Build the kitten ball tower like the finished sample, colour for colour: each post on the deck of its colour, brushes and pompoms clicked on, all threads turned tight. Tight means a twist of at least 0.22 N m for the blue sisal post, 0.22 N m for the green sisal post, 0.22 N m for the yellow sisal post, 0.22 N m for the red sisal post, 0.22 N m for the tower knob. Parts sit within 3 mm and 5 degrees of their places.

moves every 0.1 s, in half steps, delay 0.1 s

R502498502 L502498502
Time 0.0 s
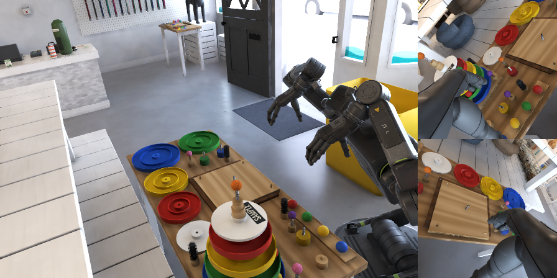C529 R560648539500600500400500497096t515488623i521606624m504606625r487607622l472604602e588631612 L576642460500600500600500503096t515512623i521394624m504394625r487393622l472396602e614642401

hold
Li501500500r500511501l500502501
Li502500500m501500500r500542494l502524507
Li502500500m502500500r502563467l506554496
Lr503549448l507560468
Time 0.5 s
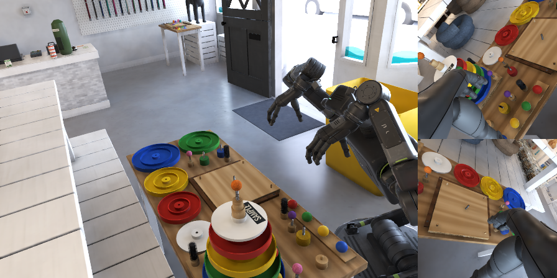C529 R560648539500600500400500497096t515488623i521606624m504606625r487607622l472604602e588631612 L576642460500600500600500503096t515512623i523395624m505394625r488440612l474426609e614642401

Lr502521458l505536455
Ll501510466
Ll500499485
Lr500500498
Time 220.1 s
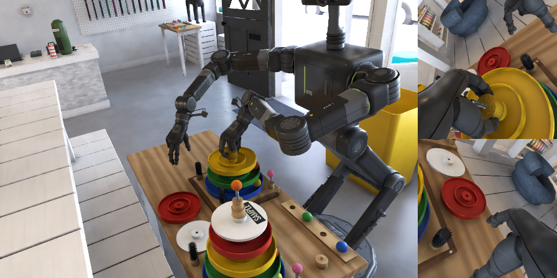C529 R450680545500600500452500412096t515489623i524605625m506605626r490540566l479539560e503607626 L503671526500600500587501550036t514479624i524429625m506428625r490457556l478458551e550623463

L502500500500540500500t503475494i498511497m500511497e510484464
L502500500500572498500t503477494m500510497
L504500499500596498500t503478495i499510498
L504500499502610500500i499509498m500509497e538472418
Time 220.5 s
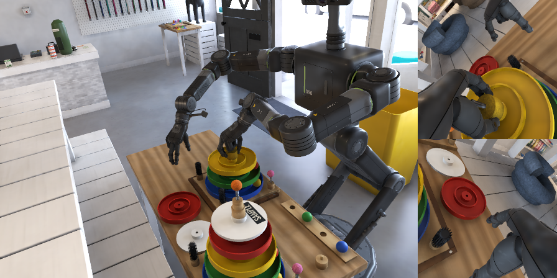C529 R450680545500600500452500412096t515489623i524605625m506605626r490540566l479539560e503607626 L503671526500600499598500518036t515479624i523429625m506428625r490457556l478458551e551620457

L506500497502616500500t502479495
L506500497502608500500e525456447
L506500499500594500500t500480495
L506500497500584500500
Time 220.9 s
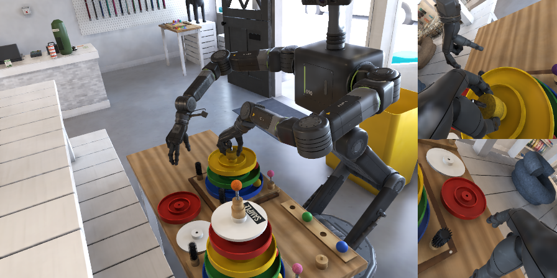C529 R450681545500600500452500412096t515489623i524605625m506605626r490540566l479539560e503607626 L503671526500600499579499439036t516479624i523429625m506428625r490457556l478458551e558611441

L504498497502578500500
L504498497502576500500
L504498497502576500500
L504500497500580500500e487524527
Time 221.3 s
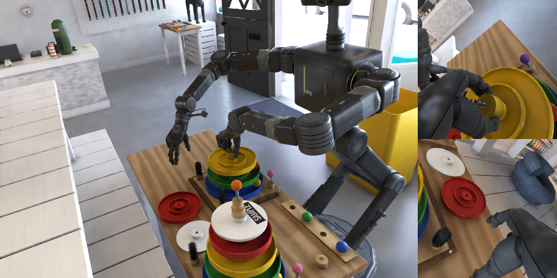C529 R450680545500600500452500412096t515489623i524605625m506605626r490540566l479539560e503607626 L503671526500600500537500407036t516479624i523429625m506428625r490457556l478458551e558612442

L503498495500588500500t500481496m500509498
L503498495500594500500
L501500496500606500500t499481496e458516583
L501500496500616502500t499484496i499509498m500508497
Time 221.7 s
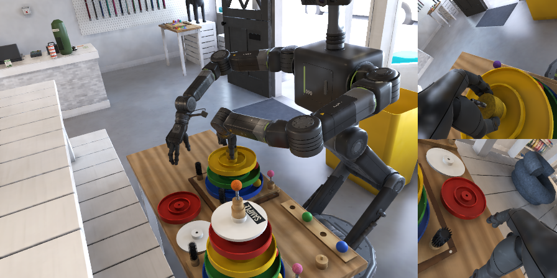C529 R450681545500600500452500412096t515489623i524605625m506605626r490540566l479539560e503606626 L504671525500600500483500401036t515478624i523428625m506427625r490457556l478458551e554616449

L501498496500618502500t499486497i499508498m501508498
L501498496498614500500t500484496i499509498e460482625
L501498496498590500500t501482496i499510498m500510497
L501498496498564500500
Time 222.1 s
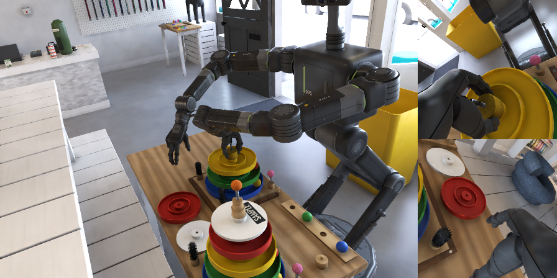C529 R450681545500600500452500412096t515489623i524605625m506605626r490540566l479539560e503607626 L503671525500600501414501448036t514479624i524429625m507427625r490457556l478458551e544614475

L501498496498534500500t501484497i499508499m500508498
L504498497498514502500t500488498i499506499m500507498
L504498497
hold
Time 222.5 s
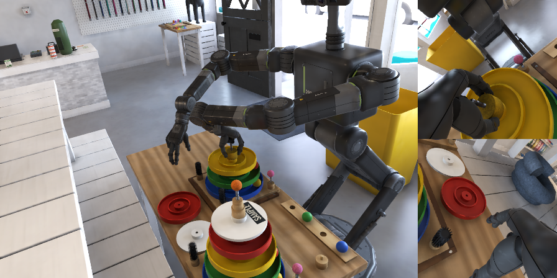C529 R450680545500600500452500412096t515489623i524605625m506605626r490540566l479539560e503606626 L503671525500600501407500462036t514479624i524429625m507427625r490457556l478458551e544614480

Lt502485497i499507498m500508498
L502498498500498500500t501492499i499504499m500504499
L502498498500496500500t500499500i500501500m500501500
L502498498500488500500t500501500i500499500m500499500
L502498498500474500500t500502500i500499500m500499500
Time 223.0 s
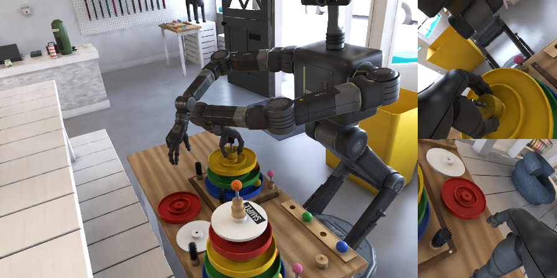C529 R450680545500600500452500412096t515489623i524605625m506605626r490540566l479539560e503607626 L503671525500600500408501461038t514480624i524428625m506426625r490457556l478458551e544614479

L502498500500452500500t500502500i500498500m500498500e509504452
L502498500500426502500t500503500i500498500m500498500
L502498500500406502500t500504500i500496500m500497500
L502498500500392500500m500498499e543510389
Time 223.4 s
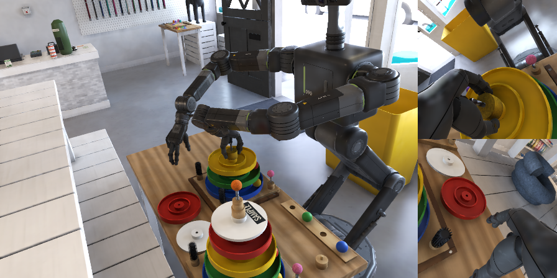C529 R450681545500600500452500412096t515489623i524605625m506605626r490540566l479539560e503607626 L503671525500600500430500429044t513483624i524425625m507422626r490457556l478458551e547616465

L504496499500386500500i500499500
R504496499 L504496499500390502500t501500500i500499500m500501500r500501502l500501504e544486407
L502496502502396502500t501500500m500501500e537466424
L502496502502410502500
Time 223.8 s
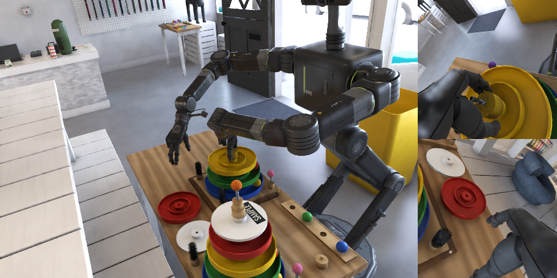C529 R450680545500600500452500412096t515489623i524605625m506605626r490540566l479539560e503607626 L503671524500600499500499400048t514485624i524422625m507421625r490458558l478459553e556613446

L502496502502422502500r500500502l501501502e515442469
L502496502502428500500l501501503
L504496499502430500500t501500500r500500502l501501503e506480491
L506498501500430500500r500500502e508524490
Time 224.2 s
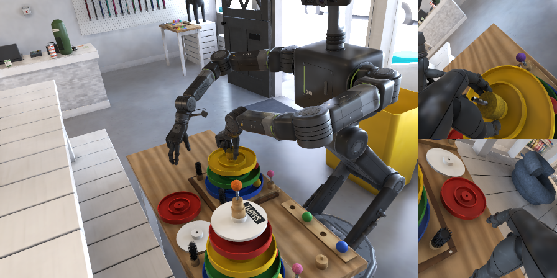C529 R450680545500600500452500412096t515489623i524605625m506605626r490540566l479539560e503606626 L503671525500600499547500412048t514485624i524422625m507422625r490458560l478460556e557604442

L504500499500428500500l500500502
L500498500500420500500r500500502
L498496500500410502500r500500502
L500496502500400502500r500500502
